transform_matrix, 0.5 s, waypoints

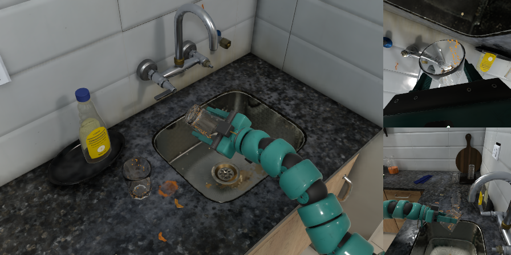R 652 -606 114, 74 -64 -23, 46 72 -52, 67. Camera 638 101 806, 5 -70 -71, -100 -7 0
matrix: -0.498 0.458 0.736 0.652 -0.277 0.720 -0.636 -0.606 -0.822 -0.521 -0.232 0.114; gripper: 0.067

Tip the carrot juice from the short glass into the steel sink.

matrix: -0.560 0.378 0.737 0.652 -0.382 0.672 -0.635 -0.606 -0.735 -0.637 -0.232 0.114; gripper: 0.058
